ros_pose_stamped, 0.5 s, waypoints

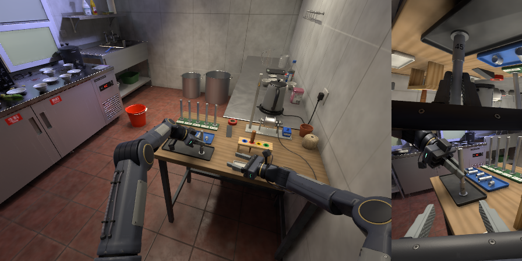R 676 49 95, 34 92 -17, 94 -35 0, 70. L 763 231 84, 51 -60 -62, 77 64 0, 15. Camera 58 28 685, 77 26 -58, 32 -95 0
right_pose: {position: {x: 0.6756, y: 0.0491, z: 0.0951}, orientation: {x: -0.628, y: -0.437, z: -0.527, w: 0.369}}
right_gripper: {position: 0.0701}
left_pose: {position: {x: 0.7632, y: 0.2312, z: 0.0841}, orientation: {x: 0.381, y: 0.815, z: -0.184, w: 0.397}}
left_gripper: {position: 0.0154}

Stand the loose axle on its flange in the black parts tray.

right_pose: {position: {x: 0.6756, y: 0.0493, z: 0.0952}, orientation: {x: -0.628, y: -0.441, z: -0.526, w: 0.366}}
left_pose: {position: {x: 0.7624, y: 0.2325, z: 0.0849}, orientation: {x: 0.382, y: 0.813, z: -0.185, w: 0.398}}
left_gripper: {position: 0.0344}
